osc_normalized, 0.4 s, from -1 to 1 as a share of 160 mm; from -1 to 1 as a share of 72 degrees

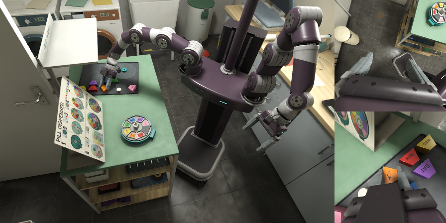R 308 -672 36, 70 6 -71, 9 -100 0, 37. L 349 258 308, 33 -28 -90, -64 -77 1, 94. Base. Camera 912 164 1009, -54 -30 -79, -54 84 4

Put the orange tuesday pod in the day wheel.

[0.013, 0.026, 0.118, 0.002, 0.000, -0.018, 0.99, 0.000, 0.000, 0.000, 0.000, 0.000, 0.000, -1.00, 0.000, 0.000, 0.000]
